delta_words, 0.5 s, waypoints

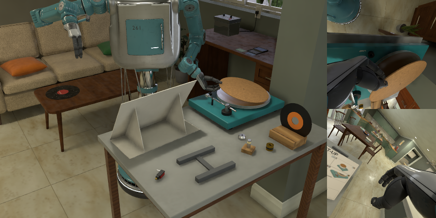R -381 474 1406, 5 98 -17, 29 -18 -94, 44, tips 15 17 124, 21 77 125, 4 77 125. L 309 765 1721, 98 1 -19, 1 -100 3, 0, tips 15 -41 125, 21 -53 125, 4 -55 125. Base. Camera 904, -1 47 88, 100 1 0

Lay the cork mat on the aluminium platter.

R right 0t500500500i500500500m500500500 L down 6 away 1 tipleft 2t502480492i499512495m500505497 B500500500
